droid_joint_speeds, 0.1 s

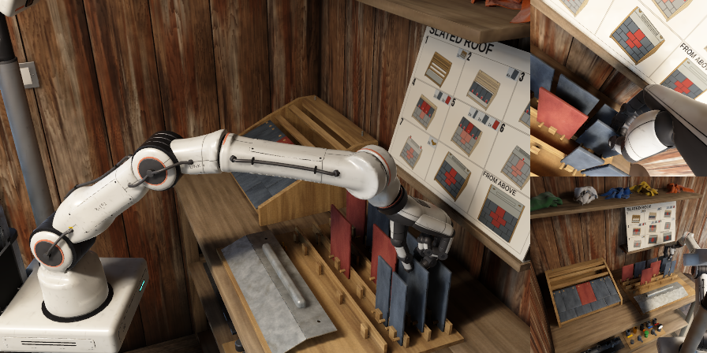R joints 10 45 50 6 65 -58, 857 -41 183, 0 0 -100, 92 39 0, 0, tips 21 55 176, 34 76 178, 9 77 178, -14 57 87, -30 57 78. Torso joints 463. Base. Camera 647 -1070 928, -9 88 -46, 100 8 -4

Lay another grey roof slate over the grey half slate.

[0.00, -0.09, -0.37, -0.19, 0.34, -0.09, 1.00, 0.000, 0.000, 0.000, 0.000, 0.000, 0.000, 0.000, 0.000, 0.000, -0.010, 0.001, -0.015, -0.001, 0.005, -0.014, 0.000, 0.000, 0.000, 0.00]
